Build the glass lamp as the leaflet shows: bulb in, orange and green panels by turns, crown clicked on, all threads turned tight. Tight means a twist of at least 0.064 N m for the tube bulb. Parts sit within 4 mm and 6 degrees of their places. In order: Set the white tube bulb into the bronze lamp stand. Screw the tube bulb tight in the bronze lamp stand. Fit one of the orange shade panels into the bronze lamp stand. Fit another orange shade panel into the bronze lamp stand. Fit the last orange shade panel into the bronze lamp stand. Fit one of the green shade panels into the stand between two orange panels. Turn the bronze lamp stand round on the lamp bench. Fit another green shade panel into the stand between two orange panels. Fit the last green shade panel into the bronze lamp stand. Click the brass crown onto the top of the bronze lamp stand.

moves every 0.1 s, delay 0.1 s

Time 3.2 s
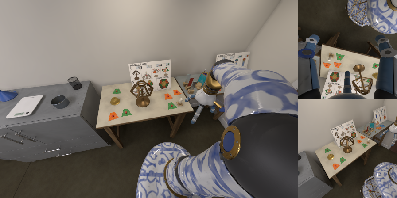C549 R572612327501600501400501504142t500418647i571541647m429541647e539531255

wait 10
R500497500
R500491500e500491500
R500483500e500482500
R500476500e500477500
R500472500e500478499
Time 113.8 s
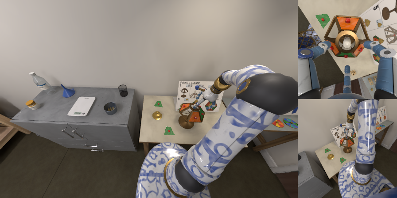C549 R595637359491599506586505550092t500446647i546527647m453527647e568540289

R489504506493504491500
R493507504496502494500
hold
R499502500
hold
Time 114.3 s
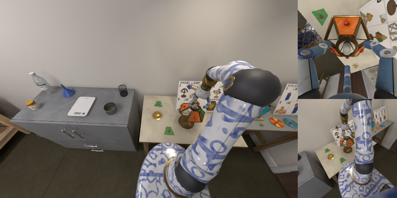C549 R592639361500600500589500546092t500446647i546527647m453527647e565541293

hold
R503500498499500498500
R505501496498500496500
R504506496498500497500
R501511498
R500515499
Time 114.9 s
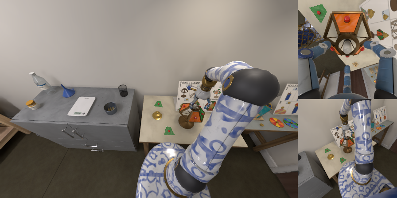C549 R593641359504600498589498546092t500446647i546527647m453527647e564541294

R500517500
R500516500
R500515500
R500511500
R500507500
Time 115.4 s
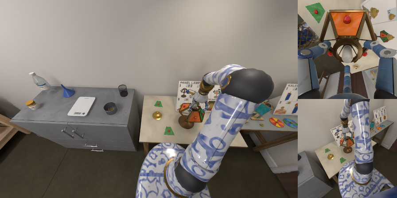C549 R593649359504600497589498546092t500446647i546527647m453527647e566543297

R500504500
hold
hold
Rt500503500i498499500m502499500
Rt500508500i493496500m507496500
Rt500512497i490494497m510494497
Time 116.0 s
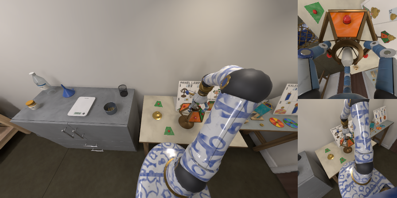C549 R593650359504600498589498546087t500449647i544526647m455526647e566544297

Rt500512494i490494495m510494495
hold
Rt500505501i494497501m506496501
Rt500513501i484491499m516491500
R500498500500500500500t500521498i474485495m526485495
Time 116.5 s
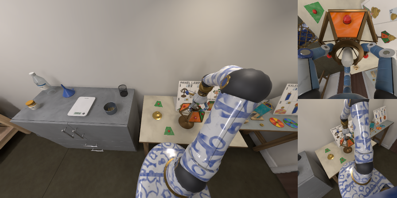C549 R593650359504600497589498546070t500457645i536521645m463521645e566544297

Rt500522496i475485493
Rt500521495
hold
hold
R500497501
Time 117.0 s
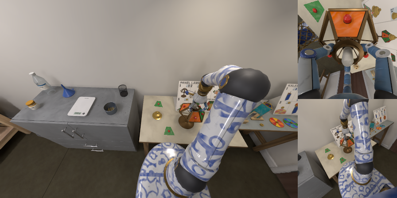C549 R593651359505600496589497546066t500458646i534520646m464521645e566544298

R500494501502499501500
R500494501502495501500
R500495501502491502500
R500495501502485502500i478484491
R501496501502479502500
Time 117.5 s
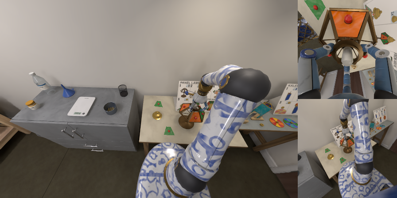C549 R593650359506600496582498557066t500457646i532522646m463518645e566544297

R500496502502473502500i481483491m526488492
R499496503502469503500
R499496503502467503500i483481491m528490492e511499491
R499496502502467503500
R498496502502467503500
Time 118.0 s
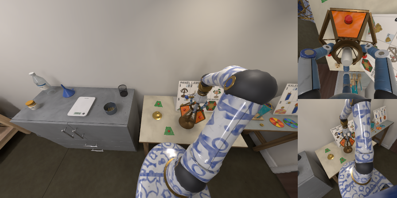C549 R594650360508600499543498590066t500457646i533521646m463519645e569544295

R497496502501467504500
R497496501501467504500
R498496501500467504500i482480491m526489493
R497496501500468504500
R497496501500470504500
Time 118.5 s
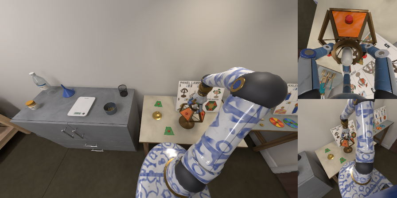C549 R594650361507600503488498599067t500457646i533521647m463519645e572544293

R496496500500474503500
R497496500499479503500
R497496499499484503500
R498496499499488503500i482480490
R498496499498493503500
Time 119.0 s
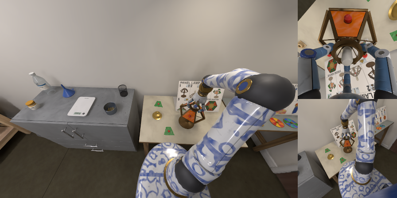C549 R593650362505600506456497590066t500457646i534520647m464519645e574544291

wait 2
Ri480481490m523488493
hold
R498498498
R498500498t500517496i484487493m517491496
R498501499t500506499i495495498m506497499
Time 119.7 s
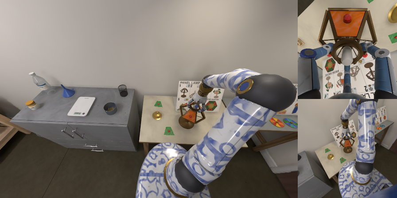C549 R593650362505600506455497589066t500456646i535519647m465519645e574544291

Rt500499500i501500500m500500501
Rt500499500i501500500m499501501
Rt500499500i502501500m499501501
Rt500499500i502501500
Rt500495500i506503500m496503501
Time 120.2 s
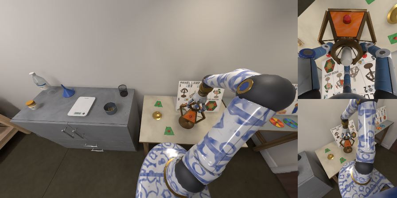C549 R593650362503600505454497589073t500453646i537520647m461521646e575544292

Rt500492500i509506500m493506501
Rm492506500
Rt500497500
R500499499i503502500
R500496499t500495500i506504500m495503500
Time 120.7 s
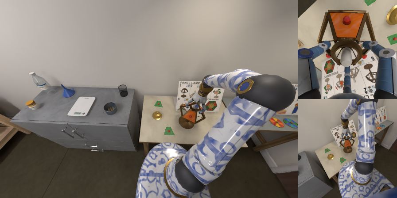C549 R593650362503600504454498589091t500446647i546526647m453527647e575545292

R500491500t500494500i506504500
R500485500t500495500
R500481500
R500479500
R500482500
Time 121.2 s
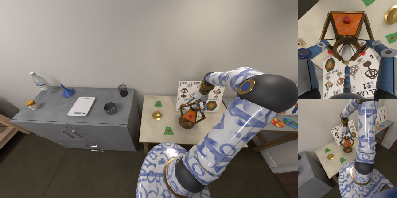C549 R593644361503600504454498589103t500440647i551530647m449529647e573542289

R500488500
hold
hold
hold
R499492497501503500500
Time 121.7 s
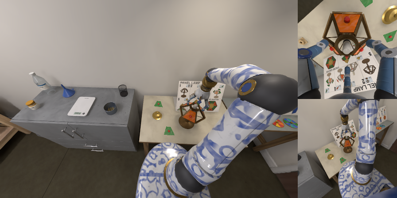C549 R593640361503600504454498589103t500440647i552530647m449530647e572542288

R498485493501508499500
R495486487502516497500
R491493482502523496500t500506500i498499500m502499500
R485500477503530496500t500512500i493496500m507496500
R480505474503534496500t500514500i490494500m510494500
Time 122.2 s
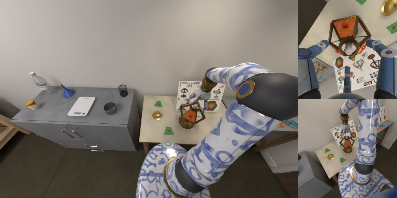C549 R589635354509599506486495599096t500446647i550529647m451528647e562536281

R474510473503535497500t500508500i490494500m510494500
R469515473503536498500t500504500i490494497m510494497
R464522475503537500500t500504498i490494492m510494492
R462529478503537501500t500509493i490494489m510494489
R463539482503536502500t500511489i489494489m511494489
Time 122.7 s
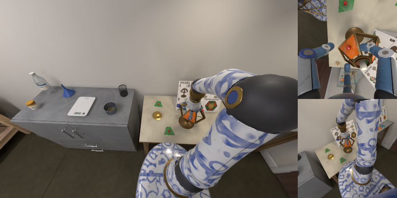C549 R572645341515599504548489587062t500458644i533519640m467518640e551533276

R465546486503535503500t500512488i490494493m510495493
R469552491503533504500t500510492i490495496m509495496e512512535
R473555495503533505500m506497499e511517545
R476557498503533506500t500504499m504498499
R479557500503533507500t500503500i498499500m502499500
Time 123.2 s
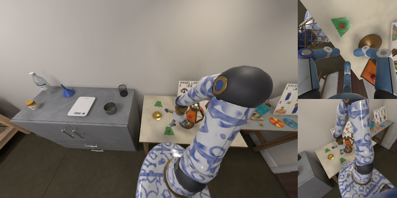C549 R556673337510600501590491542035t500472633i520512632m479512633e555540296

R482554501502531506500t500497502i499499500
R487549501501528505500t500501499i495497498m506497498
R491541502501522504500t500503499i500499500m500499500
R495533502501515503500t500505498i497498499m503498499
R497524501501509502500t500507498i495497497m505497497
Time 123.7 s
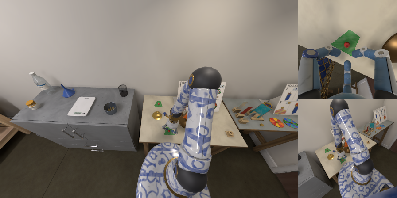C549 R549697337501600500600499499028t500475632i518510632m482510632e551556318

R499517500t500502501i502501501m498501501
R500508500t500500501
R500502500500500500500
R500500500
hold
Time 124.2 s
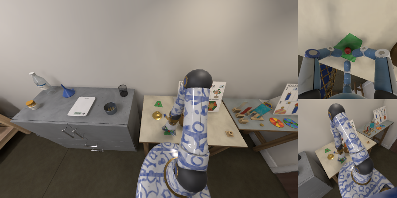C549 R548702338500600500600500496029t500477632i520511633m480511633e550559322

hold
R500502501
R500504502
R500506502
R500507502
R500507501
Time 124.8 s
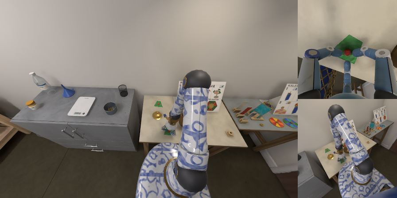C549 R549704338500600500600500496030t500477632i520511633m480511633e549562323

R500507500
R500505500
R500504500t500504500i497499500m503499500
R500503500t500506500i495498500m504498500
Rm505497500
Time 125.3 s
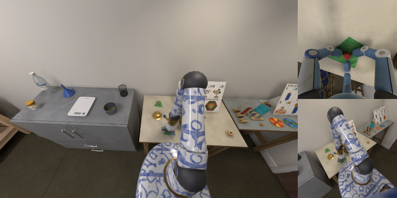C549 R548707338500600500600500496027t500479632i518511632m481511633e549564325

R500501500t500504500i496498500m504497500
Rt500503500i496497500m504497500
Rt500503500m504498500
Rt500498500i496497500m500501500
Rt500501499i498499498m503498498
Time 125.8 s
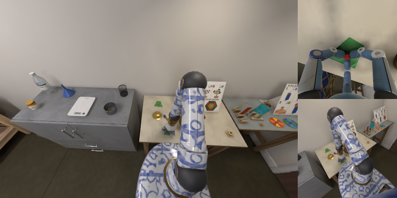C549 R548707339500600500600500496016t500483632i512507632m486508632e549564325

Rt500504497i494496495m507496495
R500498500t500509495i490494492m512493492
R500494500i489494492m512493492
R500490500
R500488499
R500491500
